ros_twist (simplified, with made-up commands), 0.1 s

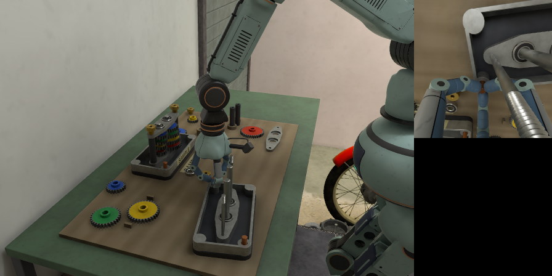R 434 226 813, -1 0 -100, 43 90 0, 6, tips 0 -12 131, 9 5 131, -10 6 131. Base. Camera 167 985 1353, 31 -84 -45, -94 -35 -1

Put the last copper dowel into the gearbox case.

twist: {linear: {x: -0.006, y: -0.007, z: -0.008}, angular: {x: 0.00, y: 0.00, z: 0.00}}
gripper: {position: 0.008}
thumb: {thumb_x: 0.000, thumb_y: 0.000, thumb_z: 0.000}
index: {index_x: -0.009, index_y: 0.001, index_z: -0.002}
middle: {middle_x: 0.000, middle_y: 0.000, middle_z: 0.000}
cmd_vel: {linear: {x: 0.000, y: 0.000}, angular: {z: 0.00}}
